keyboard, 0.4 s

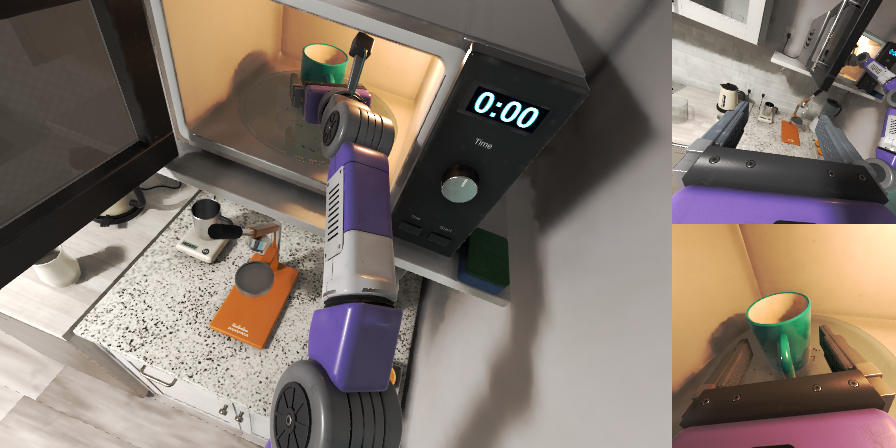R 32 284 542, -17 24 96, 99 -1 17, 94. L -545 374 -82, 37 8 93, 92 -16 -35, 94. Camera 959, 14 76 63, 98 -18 0

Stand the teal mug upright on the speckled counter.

R> a3 w17
